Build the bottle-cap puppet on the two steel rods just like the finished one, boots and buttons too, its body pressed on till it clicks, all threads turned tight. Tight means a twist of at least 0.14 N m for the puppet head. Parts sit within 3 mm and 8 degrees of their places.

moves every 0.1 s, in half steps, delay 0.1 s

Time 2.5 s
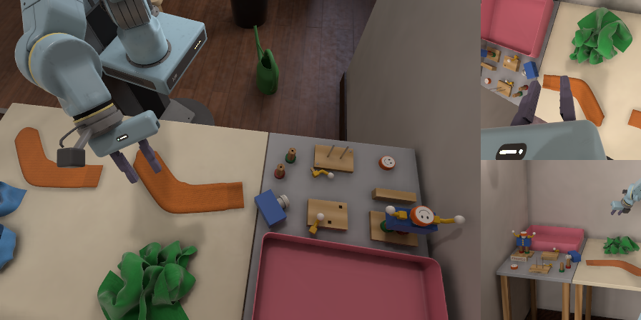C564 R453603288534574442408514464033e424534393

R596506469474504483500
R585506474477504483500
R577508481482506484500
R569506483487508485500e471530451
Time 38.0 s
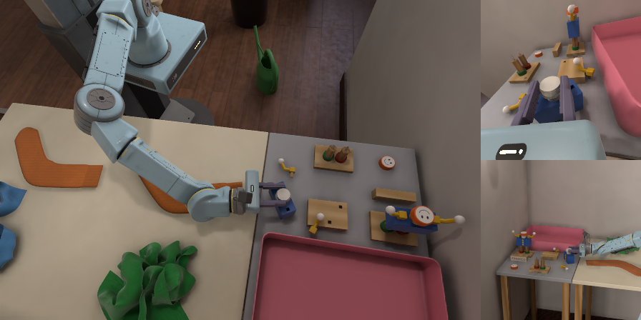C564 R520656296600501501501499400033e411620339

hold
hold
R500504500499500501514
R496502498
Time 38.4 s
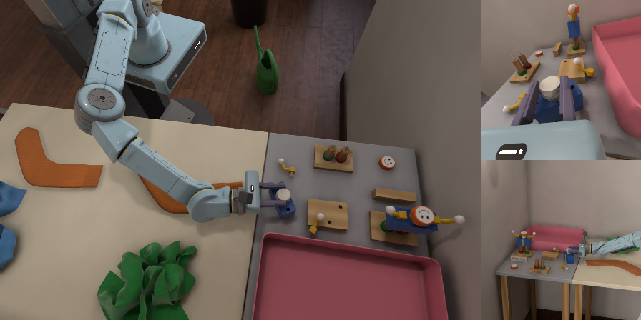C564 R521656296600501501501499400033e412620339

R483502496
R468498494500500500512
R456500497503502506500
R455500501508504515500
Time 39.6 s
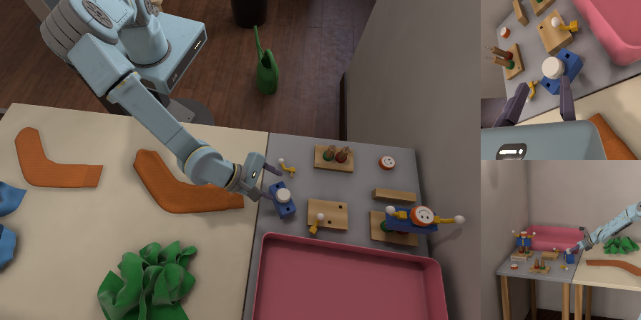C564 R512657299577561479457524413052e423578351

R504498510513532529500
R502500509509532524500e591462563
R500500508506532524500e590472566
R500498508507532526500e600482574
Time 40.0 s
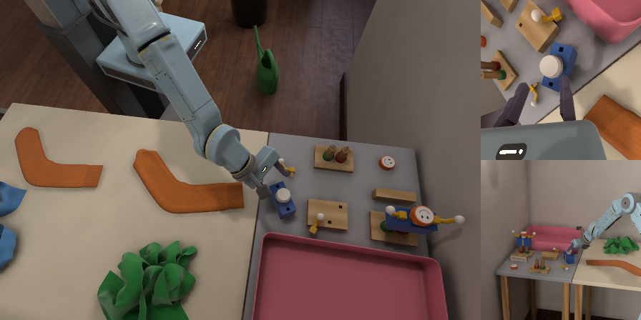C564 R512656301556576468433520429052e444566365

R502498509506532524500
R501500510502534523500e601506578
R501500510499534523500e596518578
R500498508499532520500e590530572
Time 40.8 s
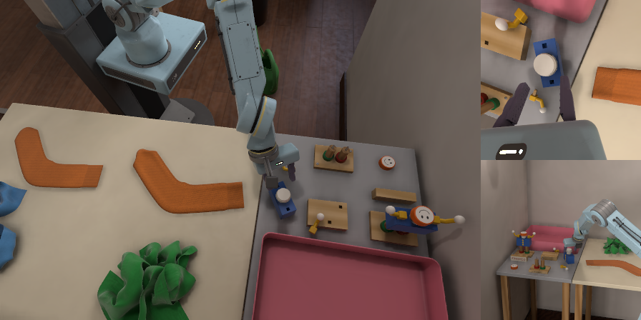C564 R512654303518587453407500464052e480570394

hold
hold
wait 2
R496500496499502499500
R493500493
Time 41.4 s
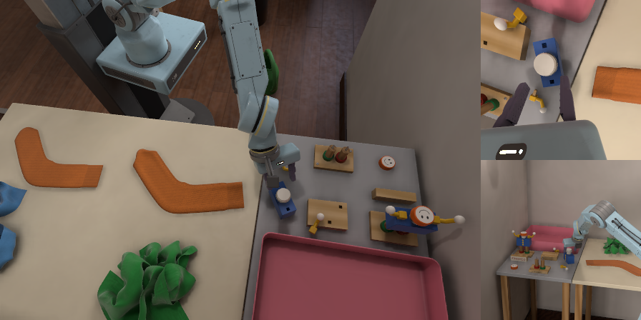C564 R512654304517587453407499464052e482571395

R496508490
R502518487
R505530482
R508538479
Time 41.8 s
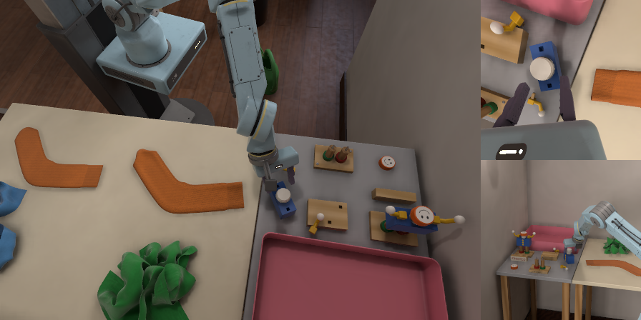C564 R511656301517586453406499465052e482572393

R511542479
R512540478
R512530486
R509516495
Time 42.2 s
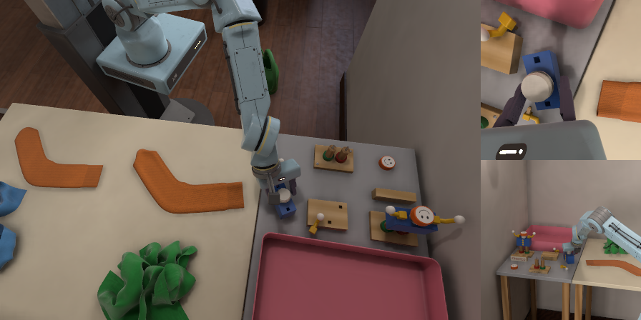C564 R513665297517586452406499465052e483581389

R504504499
hold
hold
R501500501500500500460
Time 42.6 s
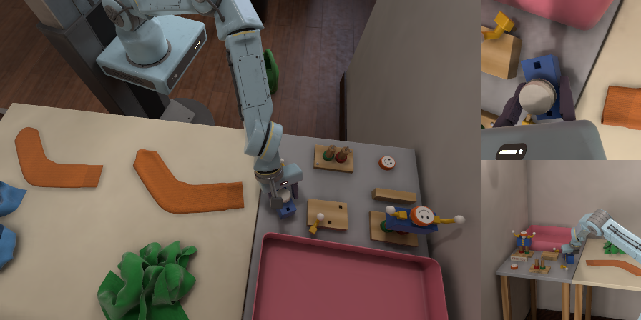C564 R515667296517586452406499465052e484583388

R500500500500500500460
R500500500500500500460
R500500500500500500460
hold
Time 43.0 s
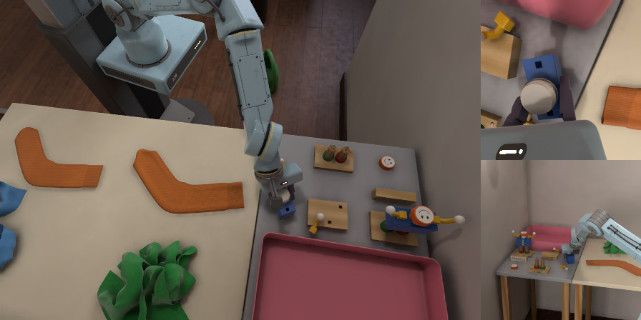C564 R515667296517586452406499465041e484583388

hold
hold
hold
R503478503500498500500
R511456509501492501500
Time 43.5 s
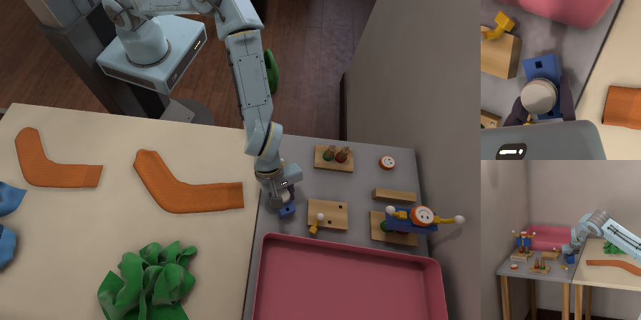C564 R515667296517586453406499465041e484583388

R535444530506476503500
R561448552507456505500
R582442569507442505500
R590440578506436503500
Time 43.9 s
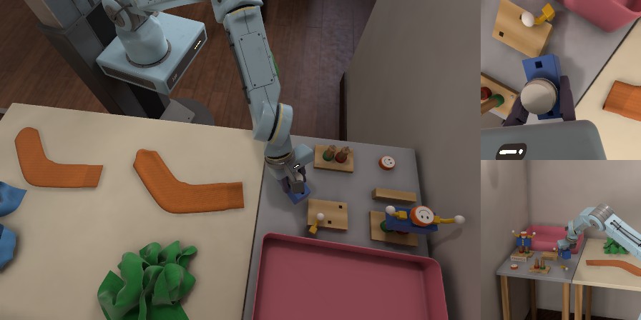C564 R524655304525588461417498444041e482576391

R594444582506432500500
R594452582503430497500
R589464576499434493500
R576478566498444491500
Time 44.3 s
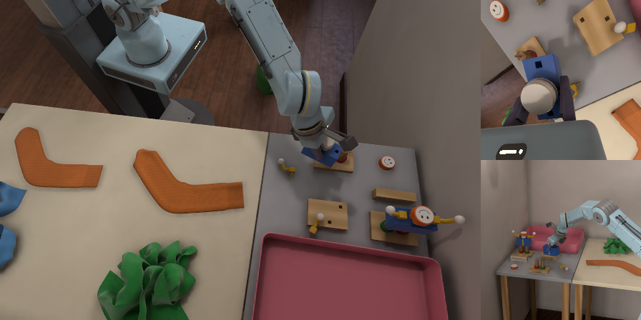C564 R545644322540589480456499410041e479569393

R556490546497460494500
R538500530497474494500
R520502519499484496500
hold
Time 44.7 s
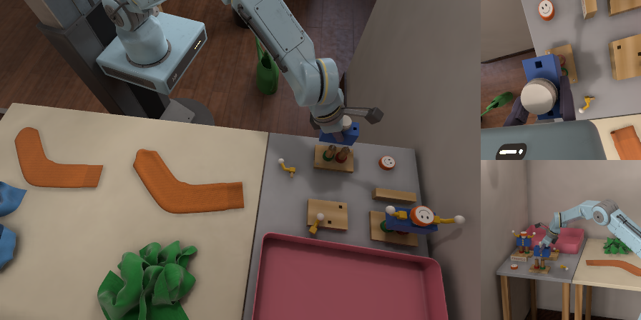C564 R556642331549587490482499402041e479569392

R500500500
hold
hold
hold
R508504488
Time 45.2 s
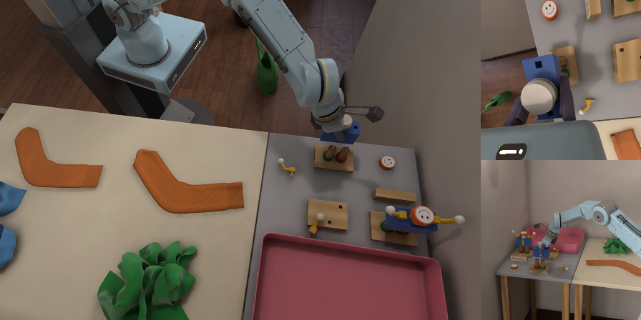C564 R556642332549587490483499401041e478570392

R515508475501500499500
R518510472
R512506481
R508508490
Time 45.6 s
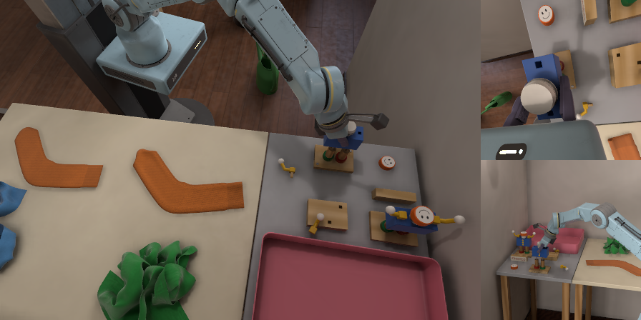C564 R559644328549587491483499401041e480575389

R502510496
R500514500
R500518500
R500520500
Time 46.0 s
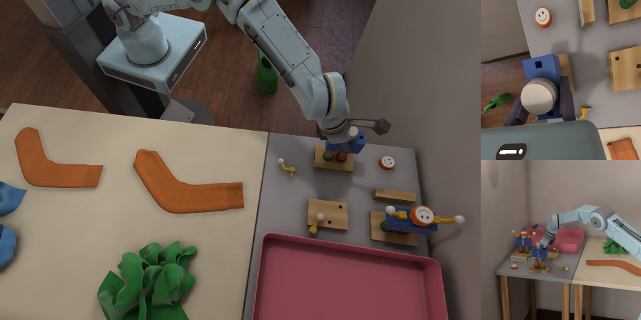C564 R559646326549587491483499401041e481578387

R500520500
R500520500
R500520500
R500520500
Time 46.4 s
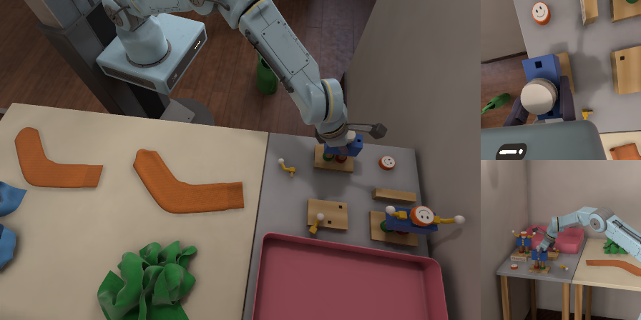C564 R560650327549587491483499401041e481580387

R500528500
hold
hold
R499512499
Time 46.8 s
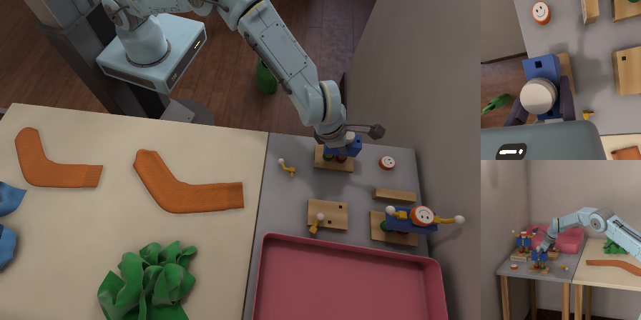C564 R560651327550586491483500401041e481580386

R499502499
R499498499
hold
hold
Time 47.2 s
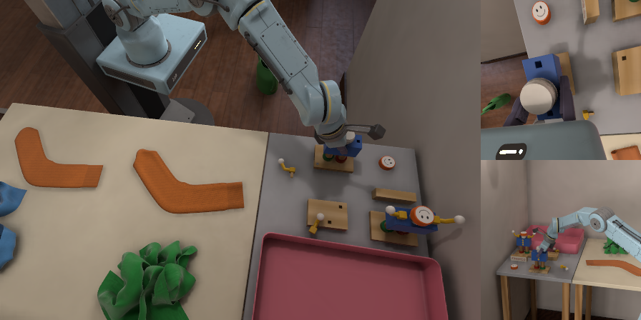C564 R560651327550586491483500401041e481580387

R500498497499500501511
hold
hold
hold
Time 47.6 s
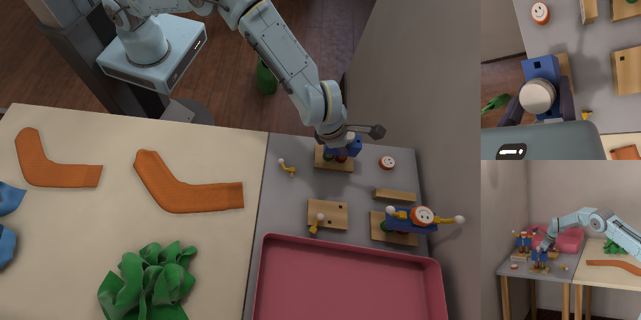C564 R559650326550586491483499401052e481580386

R494492500
R486478499
R476458500
R467438503
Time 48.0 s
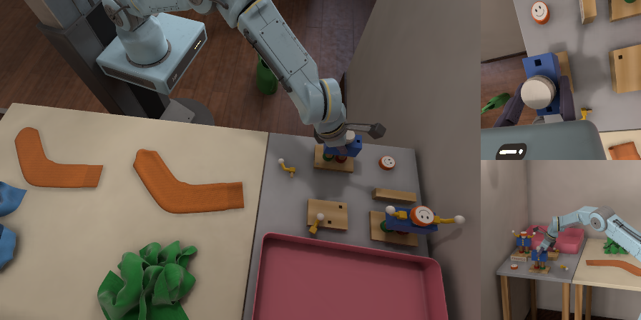C564 R558649326549586491483499401052e480578387

R483436505497500494500
R518446508492500485500
R560456510487500474500
R596452513481504461500
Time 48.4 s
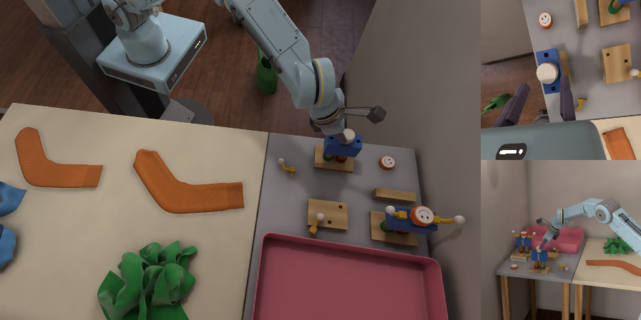C564 R556636327554583488483497401052e476568390

R614444512477510454500
R615446516477516451500
R603458514481522452500
R575486508489528461500
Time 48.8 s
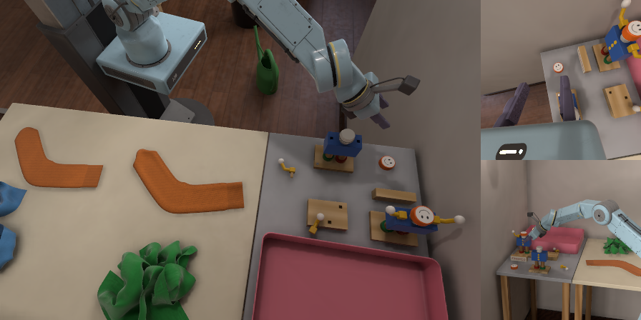C564 R579625330576559473474489404052e479570392

R555508501496532469500
R540540496501538475500e518560475
R524582494506546483500e540574499
R508616500509548492500
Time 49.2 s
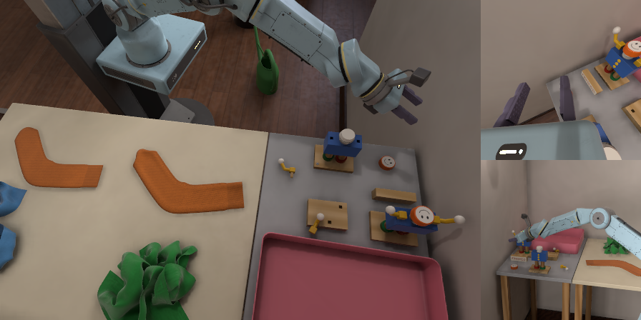C564 R591626331578539452450494414052e482579387

R486630499513546502500
R474624502514540506500
R471610507511532509500
R473588506509524510500
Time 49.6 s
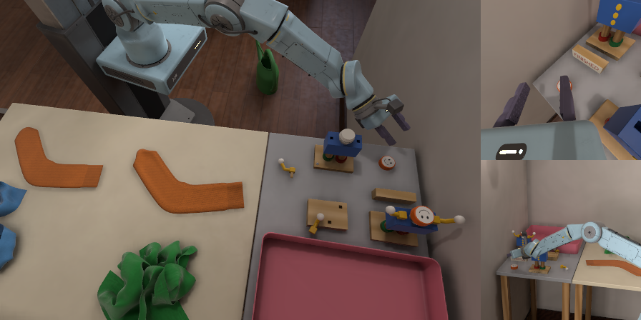C564 R590652331559543432424501435052e491595390

R480560505507516507500
R489534502504510504500
R494514503
R499502501
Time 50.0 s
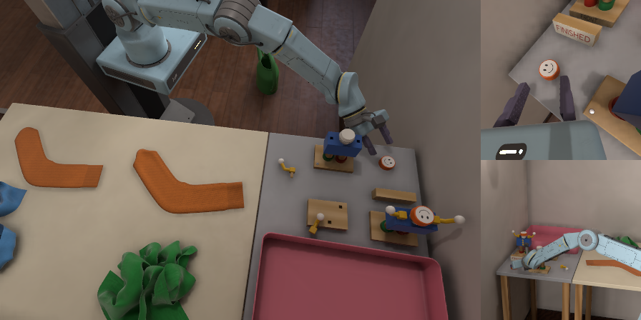C564 R586666332547550427416499445052e493603392

hold
hold
hold
R501500499500502500500
R503500494500504500500
